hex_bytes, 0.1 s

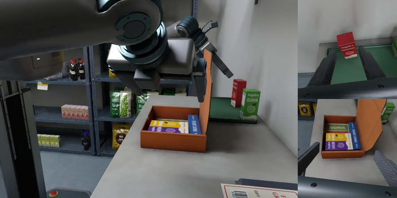R 42 118 453, 27 58 77, 94 0 -33, 128. L 335 152 919, 70 72 0, -6 6 -100, 53. Base. Camera 1166, 0 28 96, 100 0 0

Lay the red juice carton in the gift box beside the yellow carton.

80080080080080080000080E7F680F8077F97DC969800800800
